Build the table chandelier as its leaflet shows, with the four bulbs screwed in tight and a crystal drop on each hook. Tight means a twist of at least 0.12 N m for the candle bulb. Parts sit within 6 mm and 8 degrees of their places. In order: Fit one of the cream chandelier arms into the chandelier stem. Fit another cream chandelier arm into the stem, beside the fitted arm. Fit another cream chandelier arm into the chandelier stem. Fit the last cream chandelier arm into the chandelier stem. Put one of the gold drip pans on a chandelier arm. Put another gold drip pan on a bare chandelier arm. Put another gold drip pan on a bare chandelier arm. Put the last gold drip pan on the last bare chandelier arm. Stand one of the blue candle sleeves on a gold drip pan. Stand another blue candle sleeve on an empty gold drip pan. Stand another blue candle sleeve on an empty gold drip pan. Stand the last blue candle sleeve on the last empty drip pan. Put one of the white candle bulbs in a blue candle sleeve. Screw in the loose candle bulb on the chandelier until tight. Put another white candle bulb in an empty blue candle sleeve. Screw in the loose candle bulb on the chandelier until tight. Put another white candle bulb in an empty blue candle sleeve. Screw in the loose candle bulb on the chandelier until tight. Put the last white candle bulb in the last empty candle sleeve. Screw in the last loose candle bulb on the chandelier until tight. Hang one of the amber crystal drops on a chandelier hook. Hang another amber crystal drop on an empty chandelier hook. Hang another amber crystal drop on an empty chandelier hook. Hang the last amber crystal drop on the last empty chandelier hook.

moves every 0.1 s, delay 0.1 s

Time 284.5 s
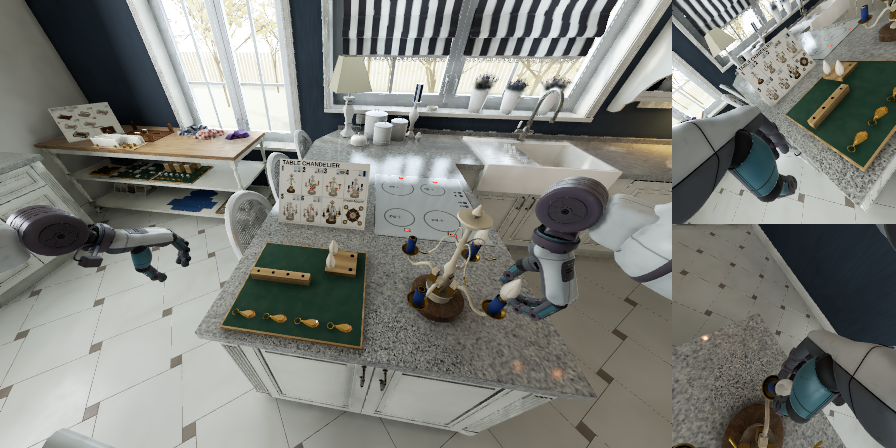C539 R601618329494590542512543410027t521534653i530581654m506583654e657559238 L379624357500600500452500412040t522472653i530411655m506412655e318549234 E513540

R495500499500559500500t502517496i500488497m500493498e498502504
R496500501500561500500t502519495i500487496e499500501
R495500501501562501500t502520495i500486496e500500498
R496501501501562501500m501492498e501502496
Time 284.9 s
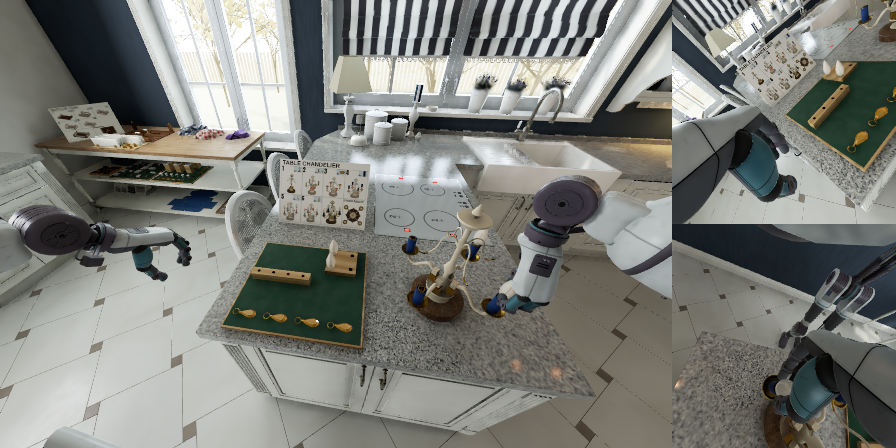C539 R601619330528591532441542431026t521534653i530580654m505583654e656561240 L379625358500600500452500412040t522472653i530411655m506412655e318550234 E513540

R497501502501561501500e502501493
R498500504501561501500i499488497
R499500504501561500500
R500501504501561500500
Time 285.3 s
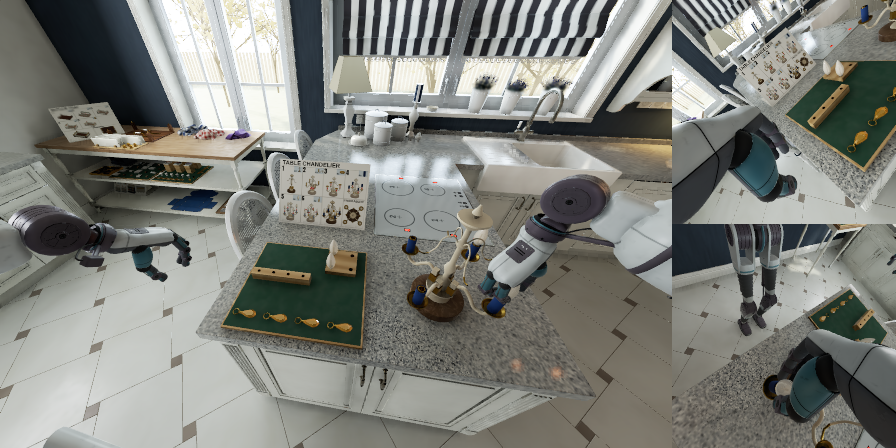C539 R600619329542591499409542499026t521535653i531580654m506583655e657561238 L379625358500600500452500412040t522472653i530411655m506412655e318550234 E513540

R501501504502560500500e504496487
R502501504502559500500e504495486
R503500503501557499500e504495487
R504500503501556499500
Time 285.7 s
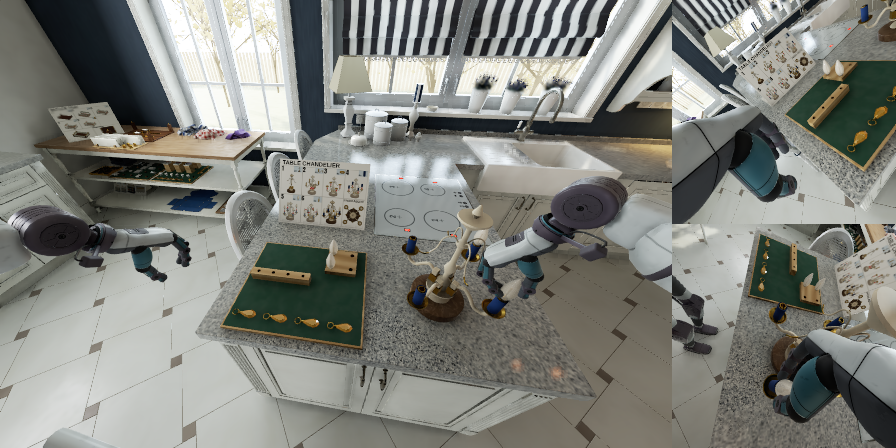C539 R599619330528591469438542566026t521535653i531580655m506583655e658560233 L379624358500600500452500412040t522472653i530411655m506412655e318550234 E513540

R505501503500556499500t503518495
R506500502500556499500
R506500500500556499500t503517495i499489497m500493497
R506500499501556499500e501497494
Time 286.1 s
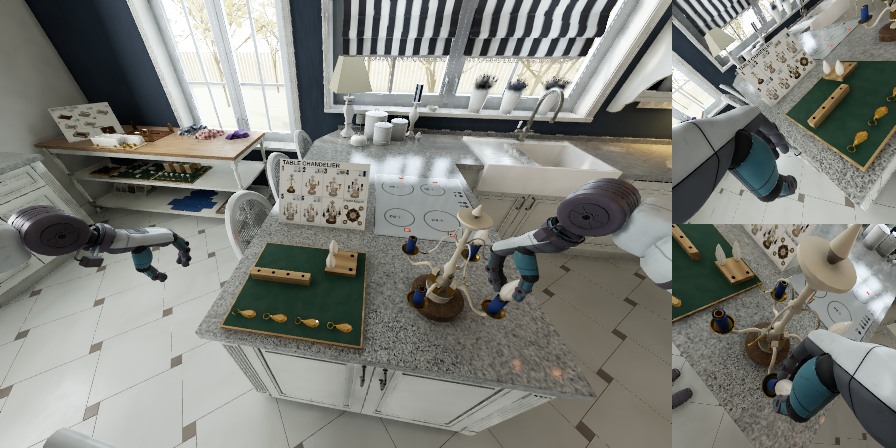C539 R599619330493591458511542590026t522535653i531580655m506583655e658560230 L379625357500600500452500412040t522472653i530411655m506412655e318549234 E513540

R506500499500556499500t502516495e501497497
R506500498500556499500t502517495e500499500
R505500497499556499500e499502503
R505500497499556499500t502519495i499487496m501492497e499503505
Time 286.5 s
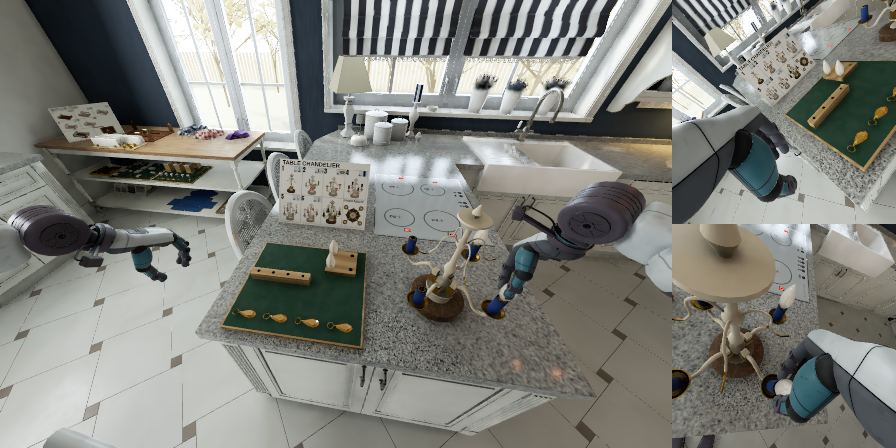C539 R600619331468590472566543562026t522535653i531580655m505582654e659560228 L379624358500600500452500412040t522472653i530411655m506412655e318550234 E513540

R504500496499552499500e498503507
R503500496499546499500e498504508
R502499497499542499500e498504509
R502500496499540500500
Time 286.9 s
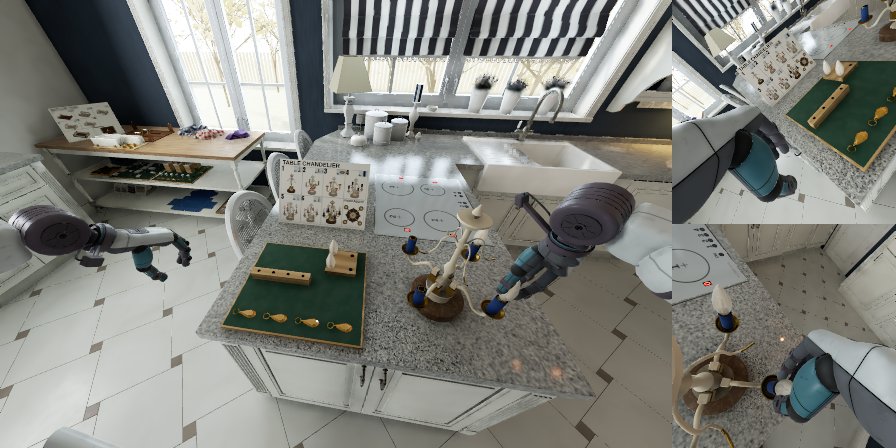C539 R600619331457591500591543501026t520535653i531579654m506583654e658561231 L379625358500600500452500412040t522472653i530411655m506412655e318549234 E513540

R502500496499540500500
R502500496499540500500
R501499496499540500500t507520494i498491497
R500499496499540500500t510520495i498492498
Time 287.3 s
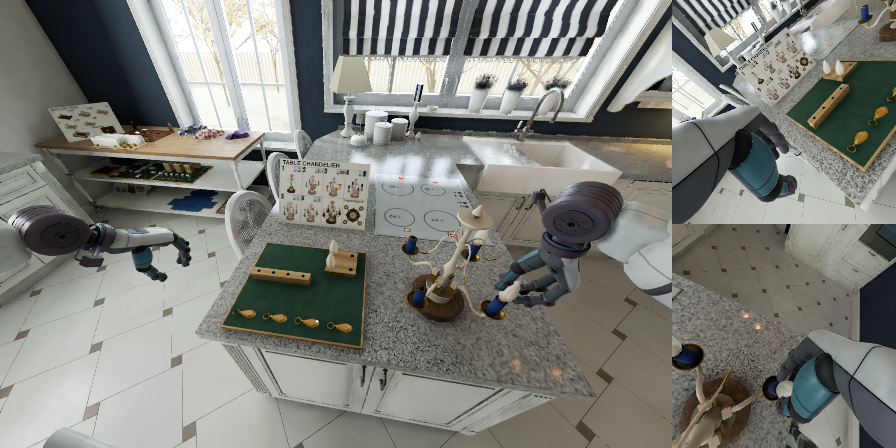C539 R601619331462590520581543459026t514534653i531577654m506583654e657563234 L379625358500600500452500412040t522472653i530411655m506412655e318550234 E513540

R500499496499533500500t513520495i499493498m500492498
R501500497499519500500t516520495i499494498
R501500499i499495498
Rt504518496i499495499m500489497
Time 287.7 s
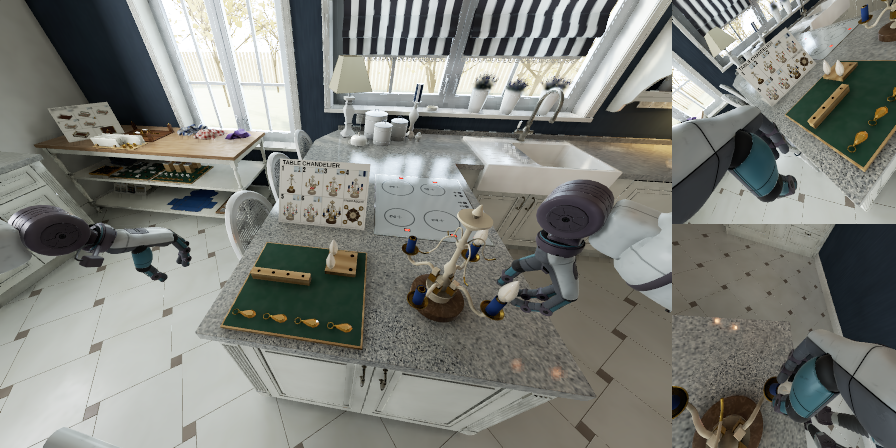C539 R601619331471591530565542436017t528540652i530573653m506582654e656565236 L379625358500600500452500412040t522472653i530411655m506412655e318550234 E513540

Rt500518495i499494498m500489496
Rt494512496i500493498m501492498
Rt493506498i500499499m501496498
Rt493493501i501511502m501503500
Rt493483502i500520503m500508500
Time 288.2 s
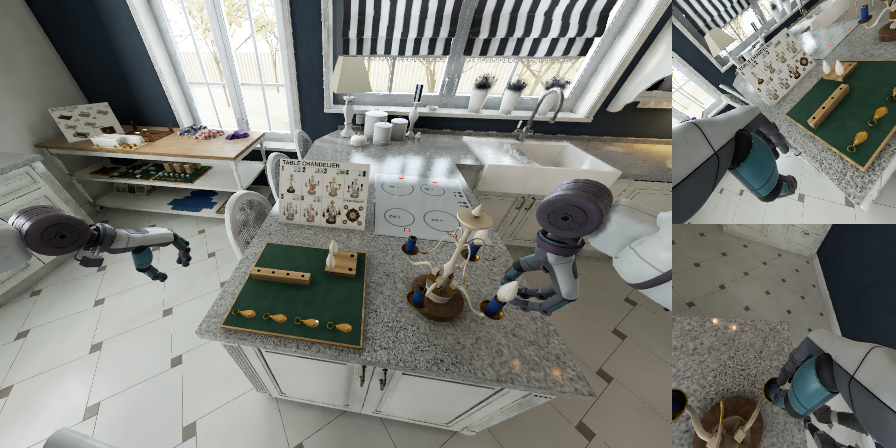C539 R601619331470591530564542436013t528543651i529571652m506582654e656565236 L379625358500600500452500412040t522472653i530411655m506412655e318550234 E513540

R499500499t493481502i500519502m500509500
Rt493483501
Rt497492500
Rt500499500i500501500
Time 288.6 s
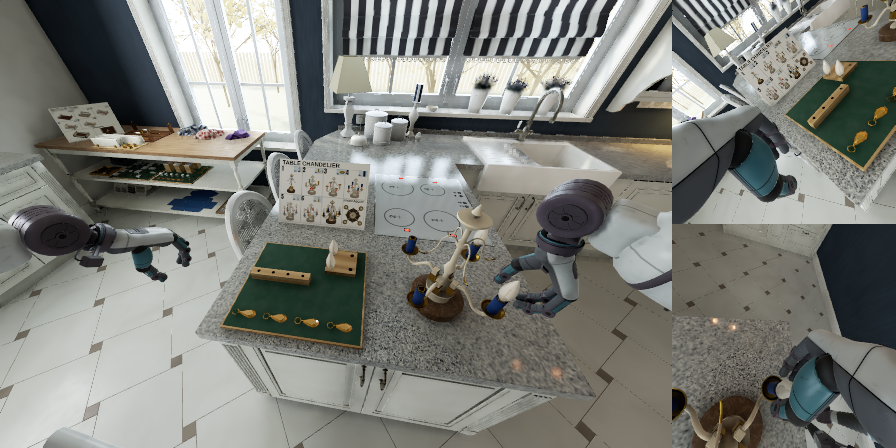C539 R601619330470591530565542436048t520522653i530591654m506592654e656565236 L379625358500600500452500412040t522472653i530411655m506412655e318550234 E513540

Rt501502500
hold
hold
R500490500t500501500 L512500503500502500500t500502500i500498500m500497500
R500479500e500499502 L525500508500505500500t500503500
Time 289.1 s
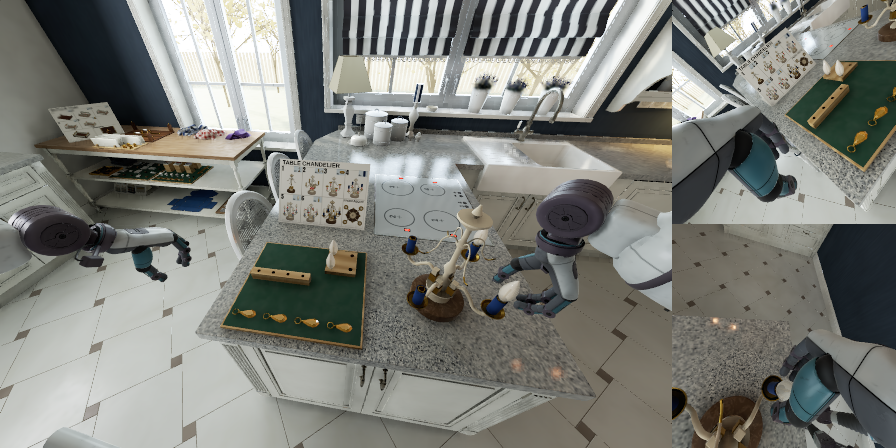C539 R601618330470591529565542436047t521524653i530591654m506592654e656565236 L380625358500600500451500413041t522473653i530411655m506411655e318549235 E513540

R500472500e499503503 L541499513500509500500
R501475501e498507504 L552500516500512500500
R504480503500497500500e499501503 L562499518500516500500
R508486504499493500500e501492500 L566498520500519499500
